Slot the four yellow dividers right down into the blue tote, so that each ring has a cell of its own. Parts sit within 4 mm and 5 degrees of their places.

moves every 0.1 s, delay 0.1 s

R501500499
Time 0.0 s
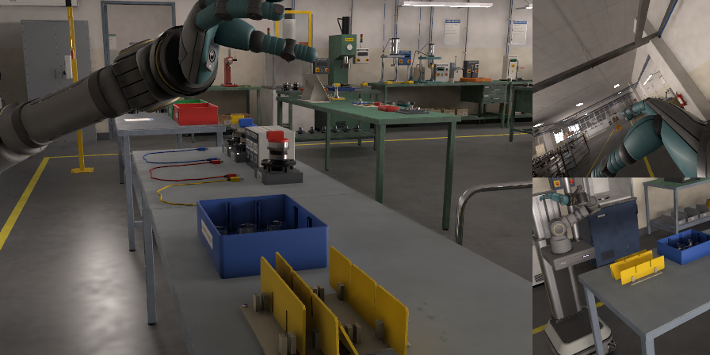C512 R505495364593506465470463412081t513490603i518589604m503590605e400534425

hold
R502503497501500502500
R504507495502501504500
R507514492504502507500e505495498
R510521489506503510500e509495498
R513528487509503514500e512491496
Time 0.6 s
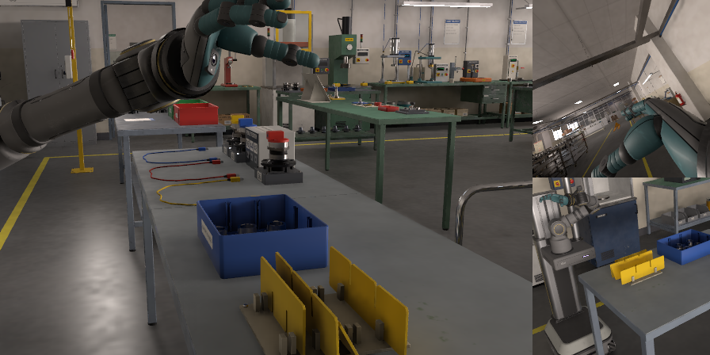C512 R506497363593510464470463412081t513490603i518589604m503590605e401533425

R515536485511503518500e513487494
R517543486513501523500e514484492
R518551489516499526500e516483491
R519557494518496530500e517481489
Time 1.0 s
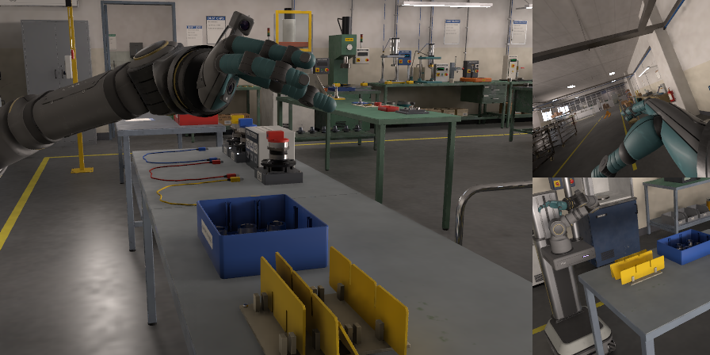C512 R510508359588529463473467409081t513490603i518589604m503590605e405530423

R520562501521491532500e519479486
R520565510524486535500e520477484
R521565522526479535500e520476481
R520560536528471534500e520474478
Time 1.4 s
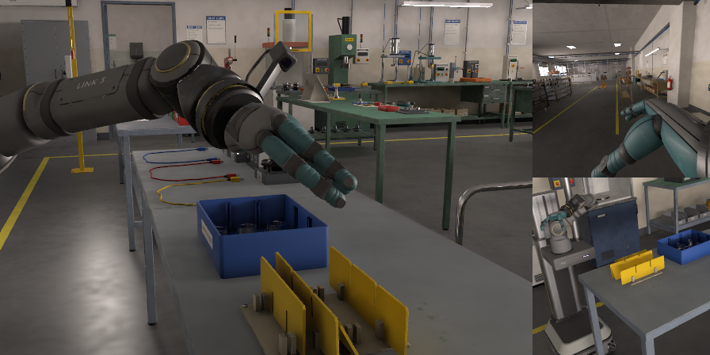C512 R516531360572567483492484402081t513490603i518589604m503590605e412522419

R519551549530462531500e519474476
R516537561530454526500e519474474
R513522569529447519500e517475473
R509506573526441510500e515477472
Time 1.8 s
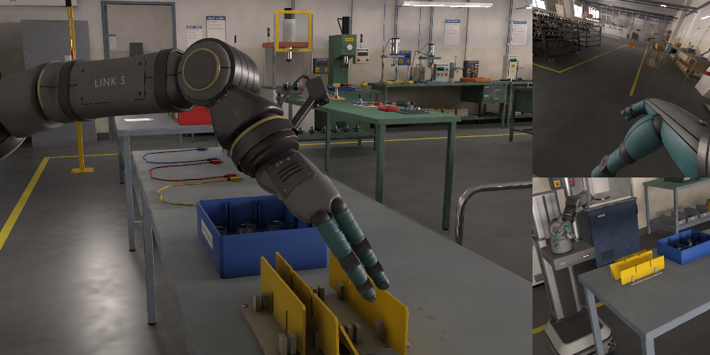C512 R521546374547585524525513404081t513490603i518589604m503590605e417516413

R505492571523437501500e513479473
R501481566521436492500e512481472
R502476550520440484500e516479466
R509485515521461486500e521478455
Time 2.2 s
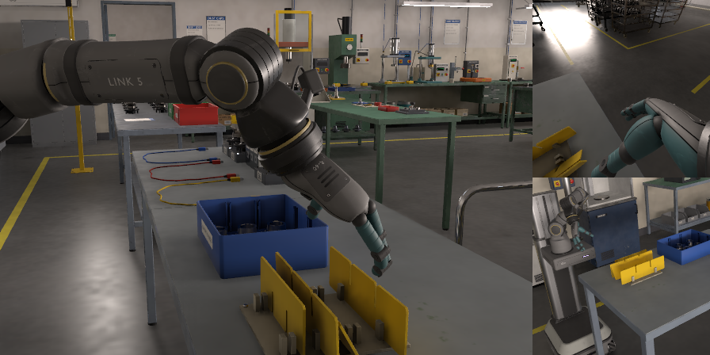C512 R522547398510576564574537445081t513490603i518589604m503590605e421510405

R517500475519488496500e523477446
R520511446516510506500e520479441
R516514440511516508500e513481442
R508512451504509503500e504484448
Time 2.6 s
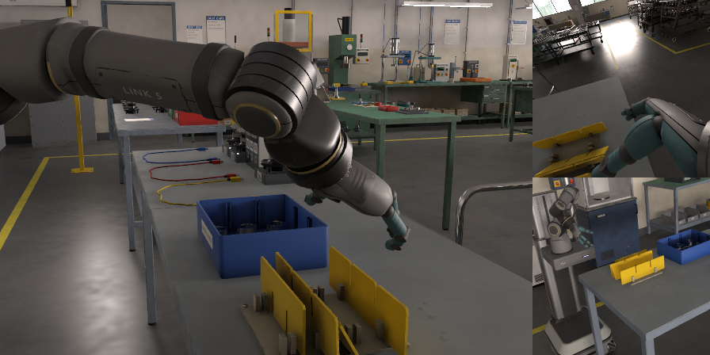C512 R526545395497559581587541474081t513490603i518589604m503590605e429502385

R501508470497496495500e498486455
R495503486492484488500e493489462
R492497497488478483500e490490468
R490492502486475480500e487491473
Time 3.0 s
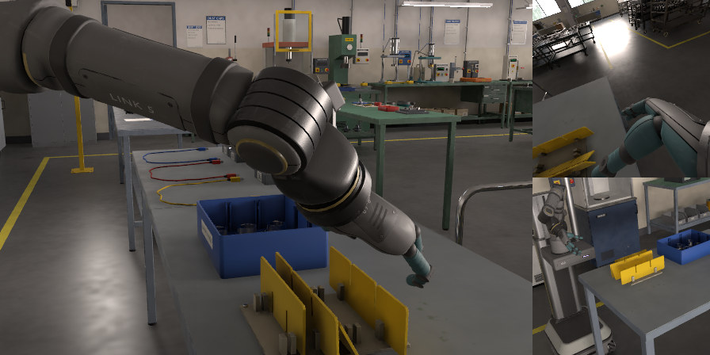C512 R526548385497560580590536476081t513490603i518589604m503590605e428498372

R490487504485475479500e484492478
R490484505485477478500e483493482
R490482506485479479500e483493485
R491482506485481480500e483494489
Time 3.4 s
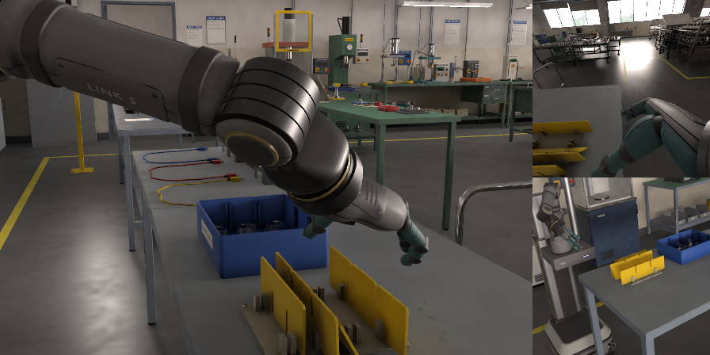C512 R523545386493572569599515495081t513490603i518589604m503590605e425496367

R492482506485483481500e484495491
R493484505486484483500e486496494
R494485505487487485500e487496496
R495487504489489488500e489497498
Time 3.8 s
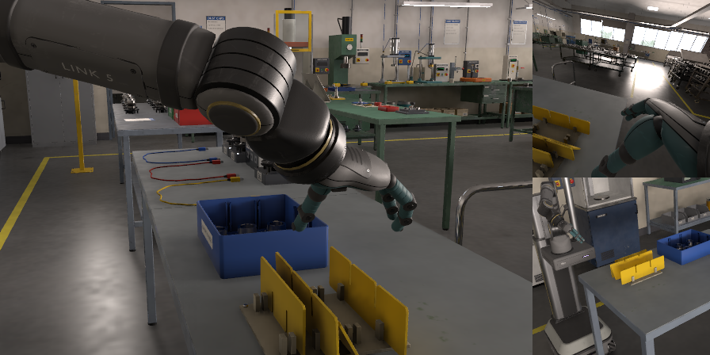C512 R521540387497583555599494514081t513490603i518589604m503590605e420494364

R496490503491492490500e491498499
R498493502493494493500e494499499
R499496501495496495500
hold
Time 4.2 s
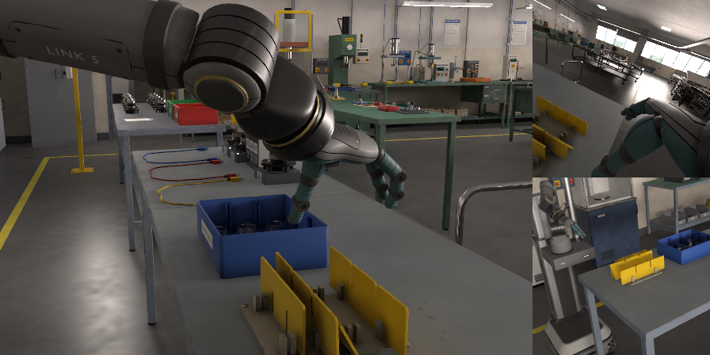C512 R519536388503589545595484526081t513490603i518589604m503590605e416493363

hold
hold
R501501501
R502508504501500499500t500506501i500494501m500494500
R504516508502500498500t500511501i500489501m500488500
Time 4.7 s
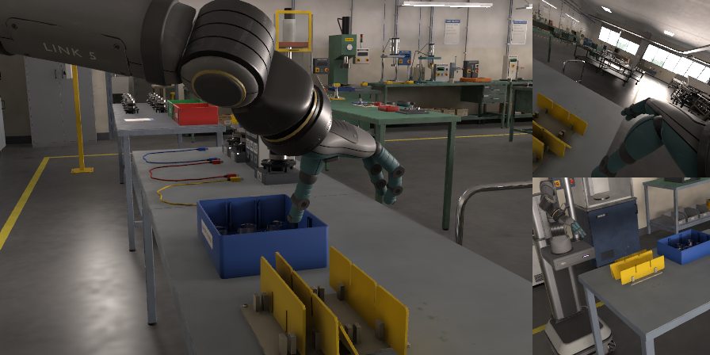C512 R519536388504590543594482528081t513490603i518589604m503590605e416493363

R506524511504499497500t500511501i500488501m500488500
R507528512504499497500t500512500i500489500m500488500
R508530513505499496500t500511500i500489500m500488500
R508531513505499495500t500512500i500489500m500488500
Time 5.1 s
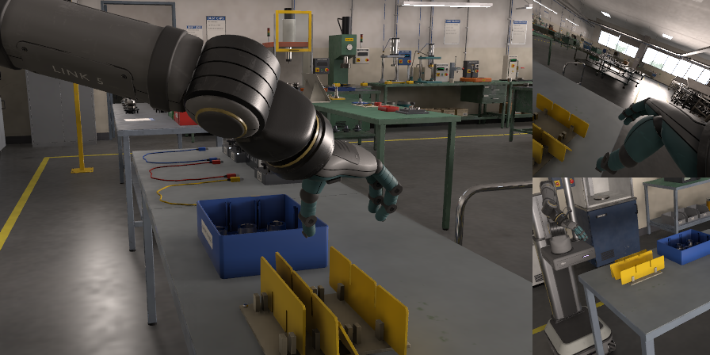C512 R521542391506589546594479528062t513502605i518576606m503576605e418493363

R508531513505499495500t500512500i500489500m500488500
R507531513505499495500t500511500i500488500m500488500
R507531513506499494500t500510500i500488500m500488500
R507531513506499494500t500510500i500494500m500495500
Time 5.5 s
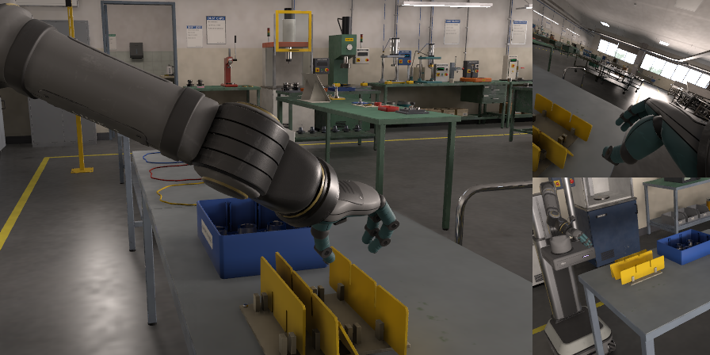C512 R523552396510585551592473528033t513516605i518562606m504562605e422495363

R507531514506499494500t500504500i500495500m500495500
R507530513506499494500t500504500
R507531514506499494500t500503499i500495499m500497499
R506531513506499494500t500502500i500499500m500499500
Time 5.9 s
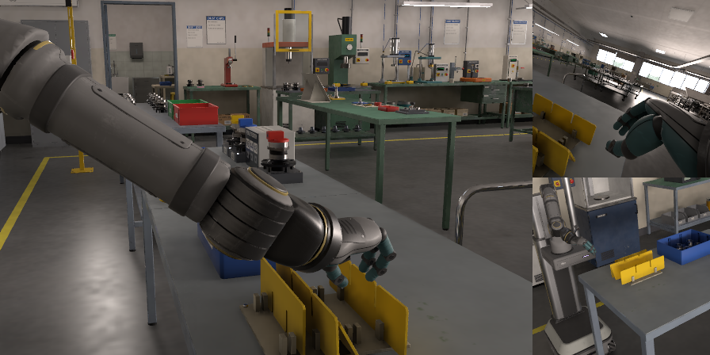C512 R525561400514581557590465527018t513523605i518554606m504554606e428497362

R506531513506499494500
R505532514505499495500
R505532513505499495500i500501500
R504532514505499495500
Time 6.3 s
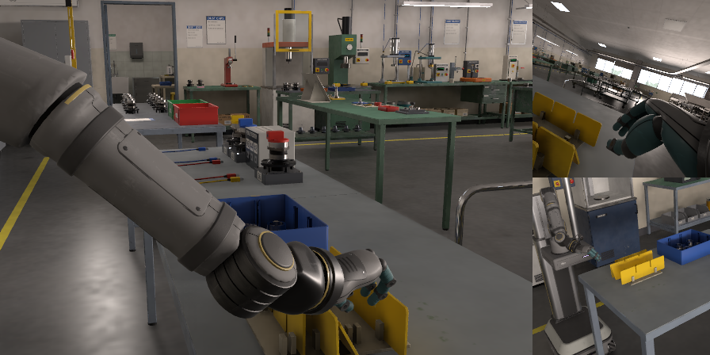C512 R527571405518576562587458526015t513525605i518552606m504553605e435501362

R502531514504499496500
R501531514503499497500
R500528512502499498500
R499525510
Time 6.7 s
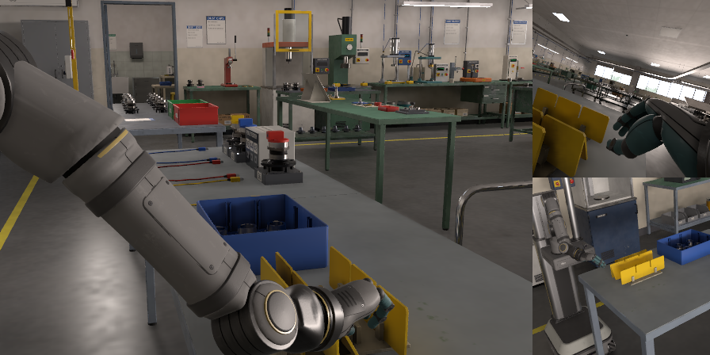C512 R528581410521572566585453525015t513525605i518553606m504553606e443506362

R499517507
hold
hold
hold
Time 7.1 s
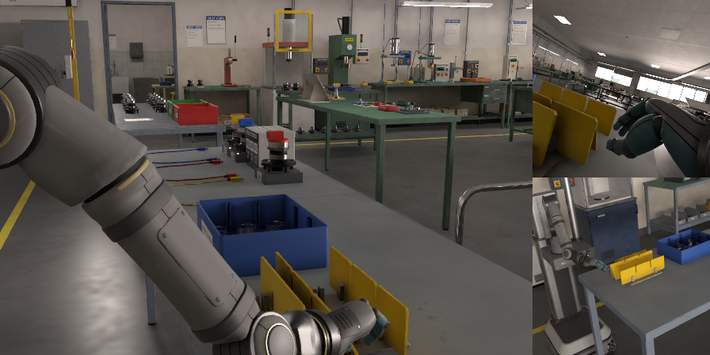C512 R528588412521572567584452525015t513525605i518553606m504553606e447509363

hold
R500500501
R499501503
R498502505
R498502506500501500500
R498502507
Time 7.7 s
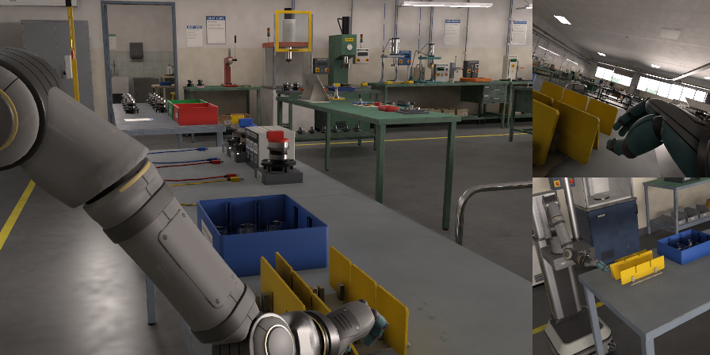C512 R528588413521571567584452525015t513525605i518553606m504553606e447510363

R498502507
R498503507
R498503507500500499500
R498502507
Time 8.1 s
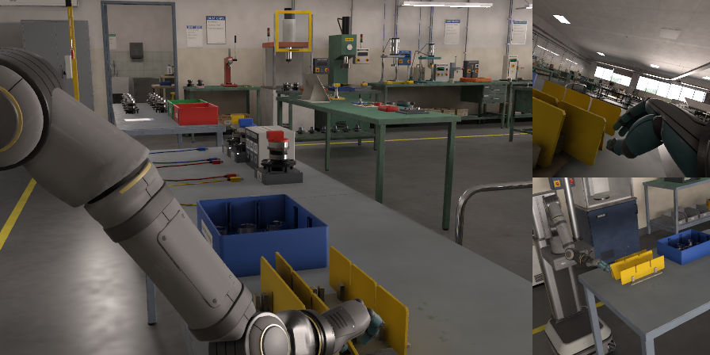C512 R527589415522572566584452524015t513525605i518553606m504553606e447510364

R498501507
R498500507
R498500507
R498500507
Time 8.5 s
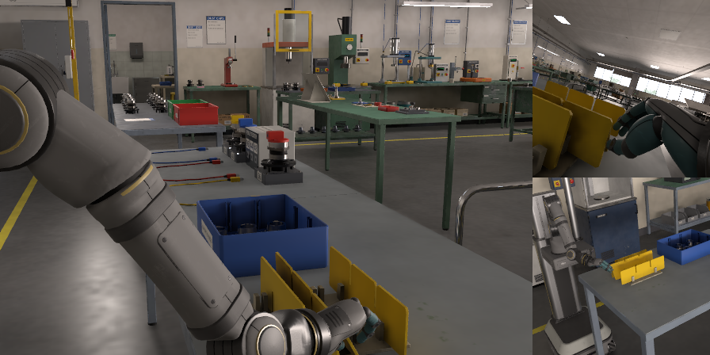C512 R526589418523571566584451524015t513525605i518553606m504553606e447510365

R498500508
R498500508
R498500508
R498500507
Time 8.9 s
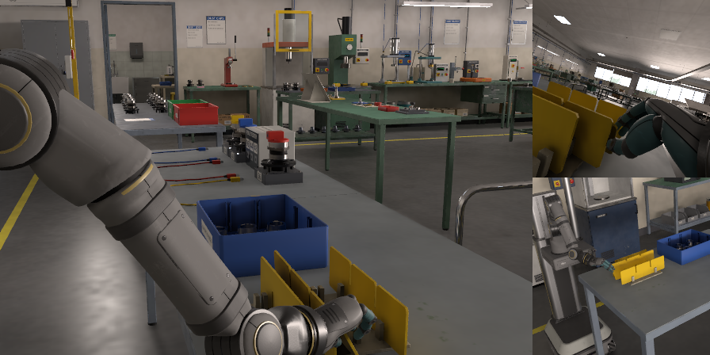C512 R526589421523571566584451524015t512525605i518553606m504553606e447510366

R498499507
R498499507
R498499508
R498500508
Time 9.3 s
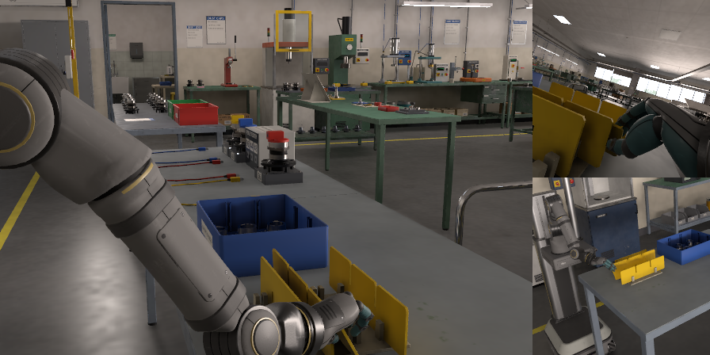C512 R525589422523571566584451524015t512525605i518553606m504553606e447510367

R498500507
R498500507
hold
hold
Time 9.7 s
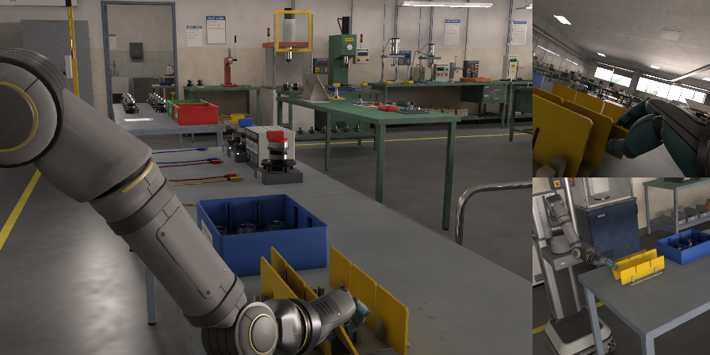C512 R524589425523571566584451524015t512525605i518553606m504553606e447510368

hold
hold
Rt501503500i500497500m500497500
Rt500506500i500494500m500494500
Rt500506500i500494500
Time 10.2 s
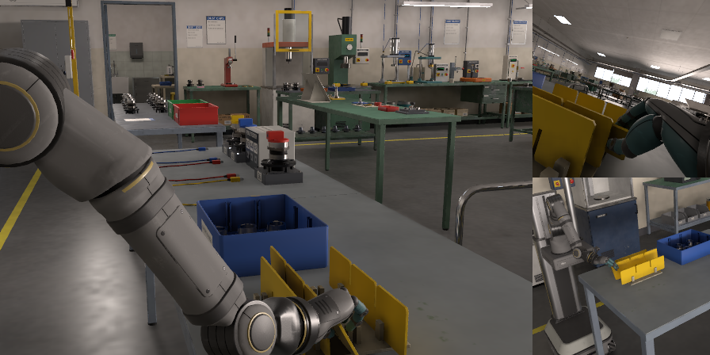C512 R524589426523571566584451524010t513528605i518551606m504550606e447510368

Rt500506500i500493500m500494500
Rt500506500i500493500m500494500
R500500500t500506499i500495499m500498499
Rt500504498i500496498m500498498
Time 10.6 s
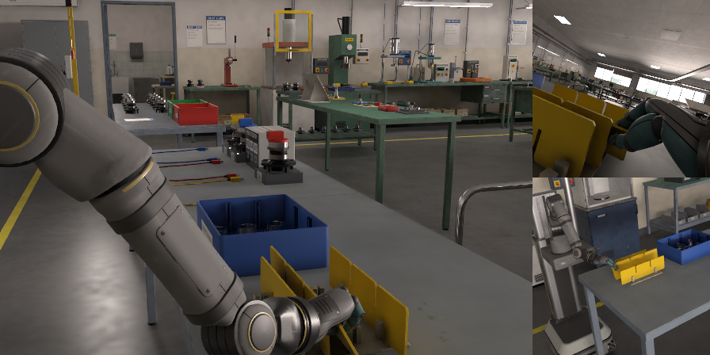C512 R524589426523571566584451524001t513532605i518546607m503546607e447510368

Rt501508496i499494497m500497497
Rt501509496i499495497m500497498
R501499500500500503500i499495497
R502498500499500505500m500498499
R504498501498500508500i500495497
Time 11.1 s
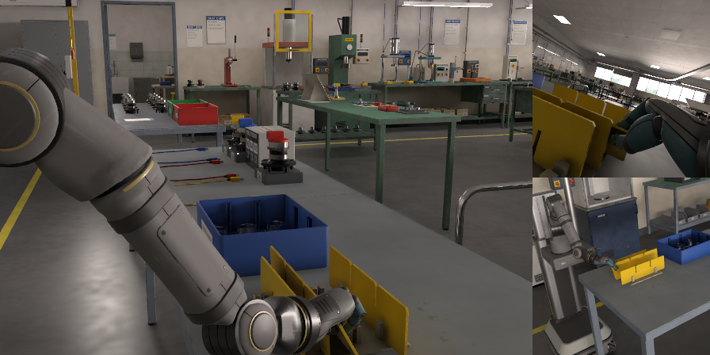C512 R524589426521572566585453524000t512532604i517544606m503545605e447510368

R505497501497500509500
R506496501497500511500i500497498
R507496501496500512500
R508496502496500513500
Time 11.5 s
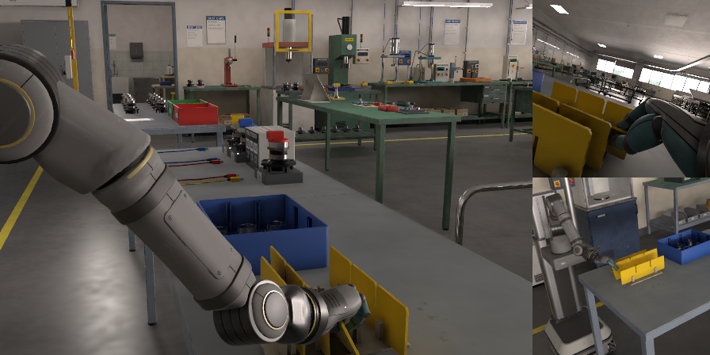C512 R526589426513576564589463526000t512531604i518543606m503545605e446509368

R508497502496500513500
R508498501496500513500
R508498501496500513500
R509498501496500513500
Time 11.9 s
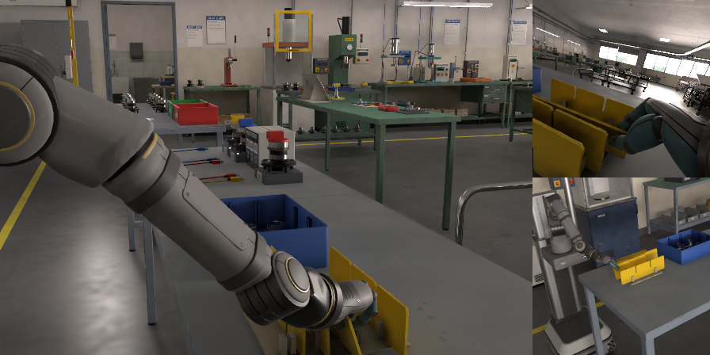C512 R528588427501580560594478527000t512531604i518543606m503545605e447509367

R509498501496501513500
R508498501497501512500
R507499501497501512500
R507499501497500511500
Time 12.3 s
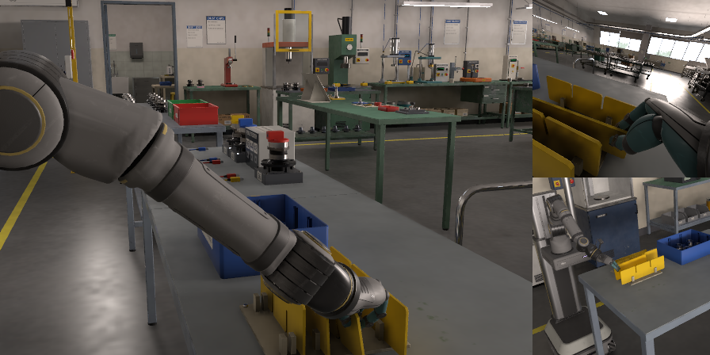C512 R530588427492581558596490527000t512531604i518543606m503545605e448510368

R506500501497500510500
hold
hold
hold
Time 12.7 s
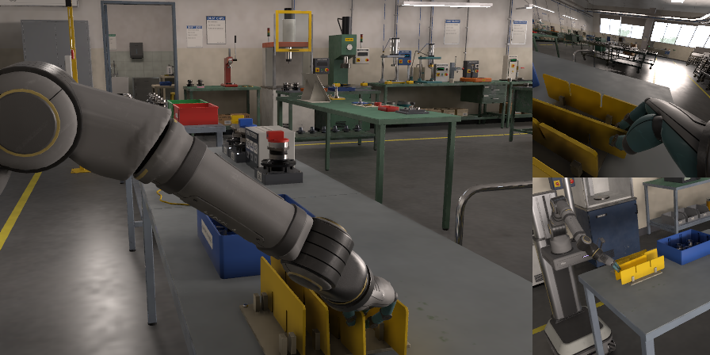C512 R531588428484582555596500528000t512531604i518543606m503545605e449512373

Rt502510497i500497498m500499500
hold
hold
R501499500499502502500
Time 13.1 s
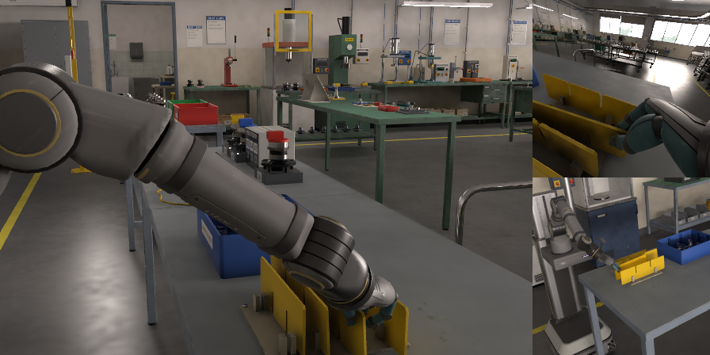C512 R531588428484582555596501528000t512531605i518543606m503546605e449512373

R501499500499504503500
R501499500499506504500
R501500499499507505500
R500500499498508506500
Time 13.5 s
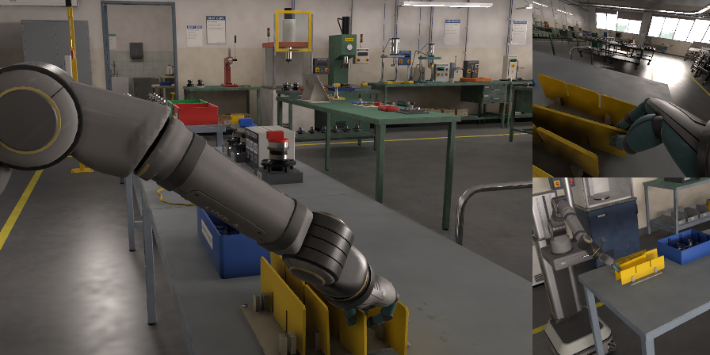C512 R531588428483582555597504523000t512531605i518543606m503546605e448512374

R501500500498508506500
R501499500498508505500
R501499500499507504500
hold
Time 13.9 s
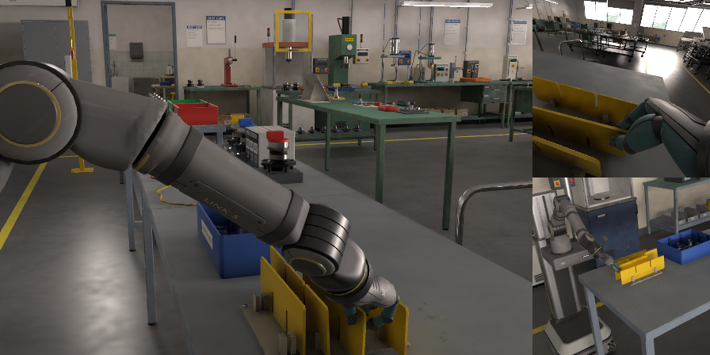C512 R531588428483582555598510515000t512531605i518543606m503546605e447512377

hold
hold
hold
Rt502508498i500501500
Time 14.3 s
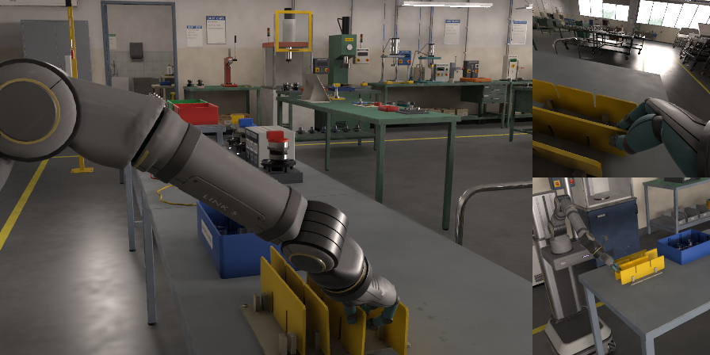C512 R531588428483582555599512512000t512531605i518543606m503546606e447511379

Rt501503499i500499500m500499500
Rt500499500i500501500m500501500
R501500500i500501500m500502500
Rt500498500i500502501m500503500
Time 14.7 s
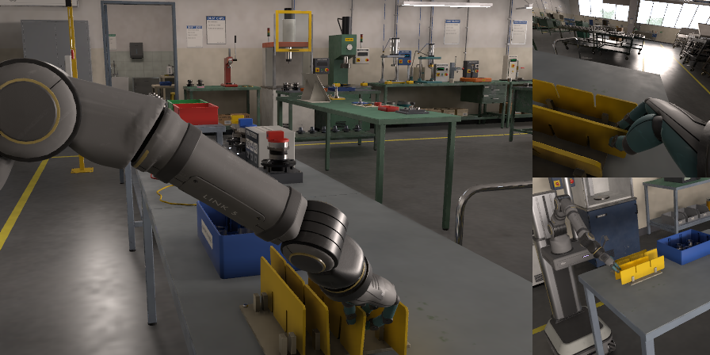C512 R532588428483582555599512512002t511530605i518543606m503547606e447511379

Rt500498500i500505501m500503500
Rt501495500i500505500m500505500
Ri500509500
Rt501499500m500502500
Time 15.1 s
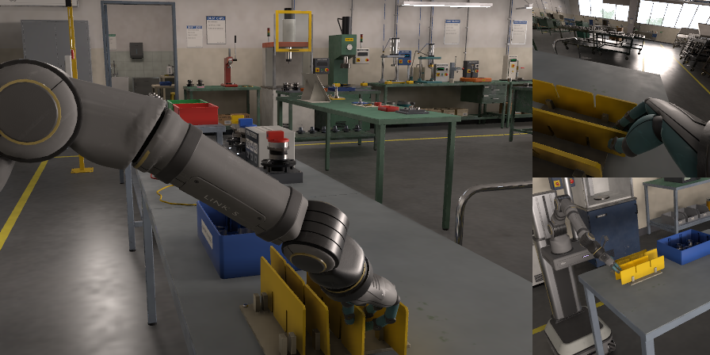C512 R532588428483582555599512512010t512526605i518546606m503551606e447512379

Ri500505500
hold
hold
hold
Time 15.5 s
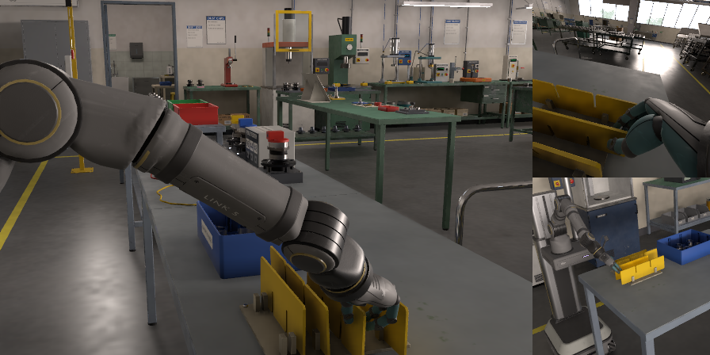C512 R532588428483582555599512512014t512526605i518553606m503552606e447512379

R500499499
R500497499
R500490499
R500483499
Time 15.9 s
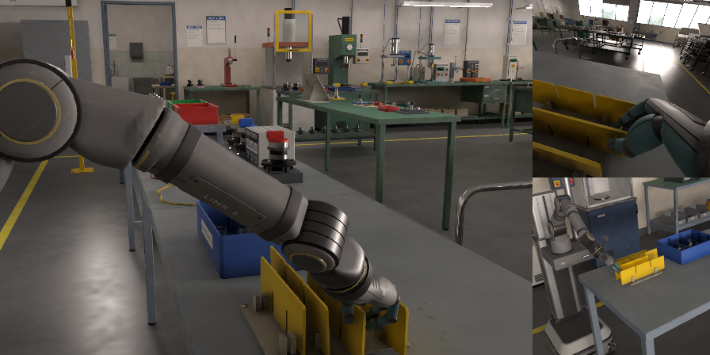C512 R532587428483582555599512512014t512526605i518553606m503552606e447512379

R500478500
R500475501
R495474508498499499500
R489474518496498498500
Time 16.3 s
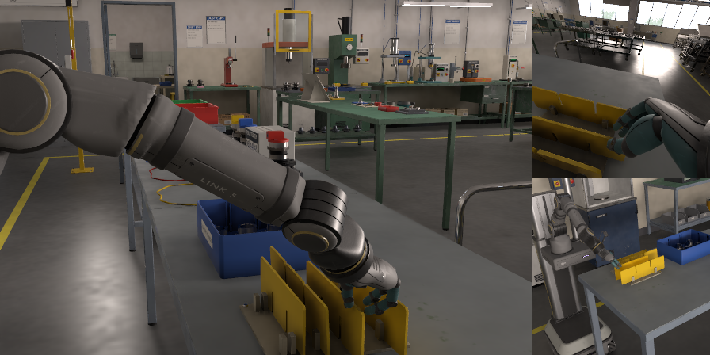C512 R532581428483582555599512512014t512526605i518553606m503552606e445510379

R479479533492495495500
R471486544488493493500
R466493552484491491500
R465496554483490490500
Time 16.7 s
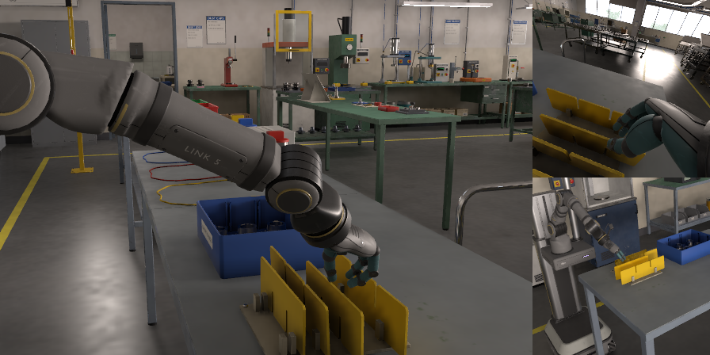C512 R524575440486588545598507517014t512526605i518553606m503552606e437506385

R466499553484490490500
R468501550486491491500
R474504540490494494500
R481507528494496497500
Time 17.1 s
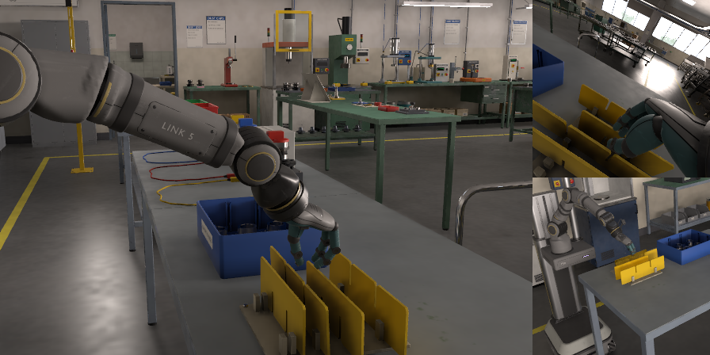C512 R515575454491595530597501526014t512526605i518553606m503552606e431506393

R490506515
hold
R499501502
hold
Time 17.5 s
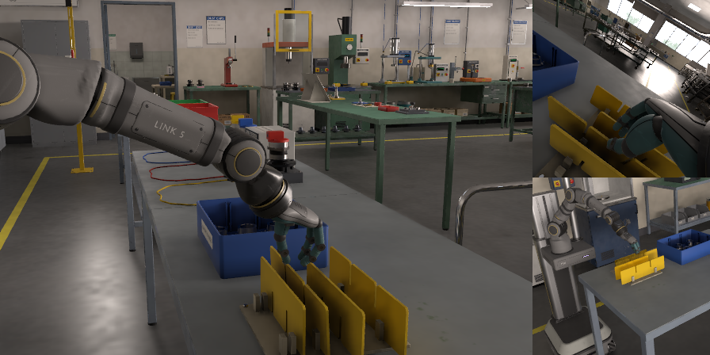C512 R511577459492596526596501528014t512526605i518553606m503552606e428507397

hold
R500500499
hold
hold
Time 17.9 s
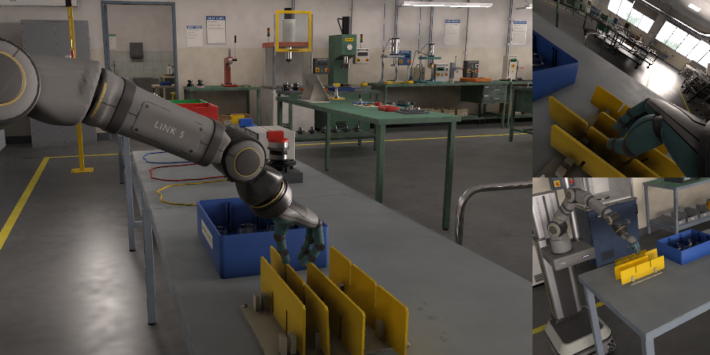C512 R511577460492596526596501528014t512526605i518553606m503552606e428507397

hold
hold
R501505499500500499500
R501510498
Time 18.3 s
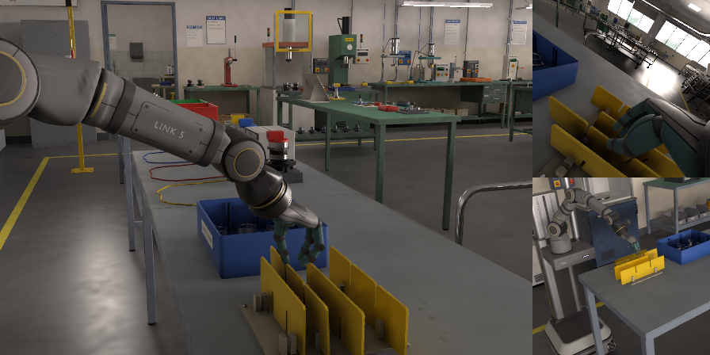C512 R511577460492596526596501528014t512526605i518553606m503552606e428507397

R501515498
R501516499
R501516499
R501515499
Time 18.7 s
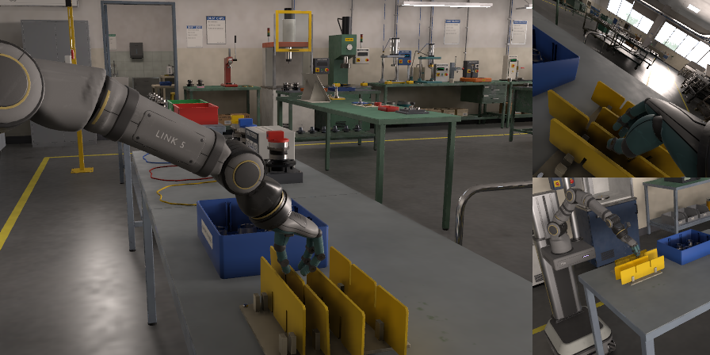C512 R511582459492596526596500528014t512526605i518553606m503552606e429508398

hold
R500506499
hold
hold
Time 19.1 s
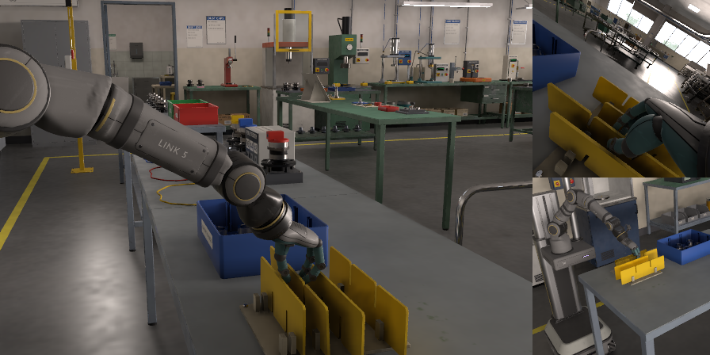C512 R511585459493596526596500528014t512526605i518553606m503552606e430509398

hold
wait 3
R501498499
hold
hold
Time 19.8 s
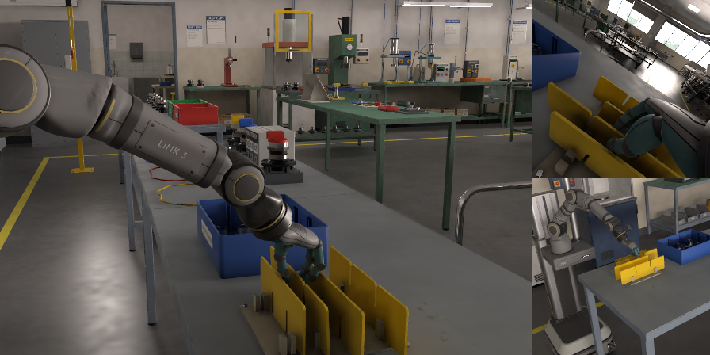C512 R511585459493596526596500528014t512526605i518553606m503552606e430509398

hold
hold
Rt500507500i500493500m500494500
hold
Rt500507499i500492499m500494499
